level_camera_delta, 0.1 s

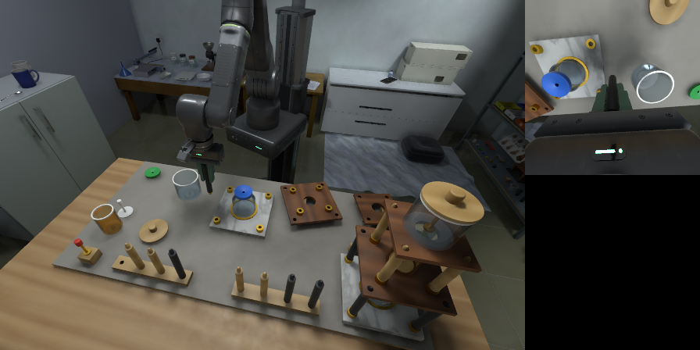R -161 510 546, 0 100 0, -98 0 20, 17. Base. Camera 655, 1 67 74, 100 -2 0

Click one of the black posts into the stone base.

R536500532500500500484 B500500500
